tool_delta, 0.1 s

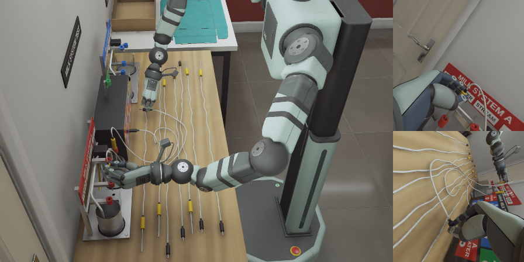R -179 997 1195, -34 94 0, 2 1 -100, 0, tips 14 29 104, 13 47 106, 6 37 55, -9 32 49. L -233 841 759, -88 0 48, 48 9 88, 5, tips 13 -31 104, 21 -48 105, 5 -49 105, -9 -34 51. Base. Camera 1039, 1 68 73, 100 -1 0

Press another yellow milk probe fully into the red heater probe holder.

R483498505499500496499t502520492i504480491m500500500r500500500 L496501499500500500495t507461472i494521489m498523485r500499498
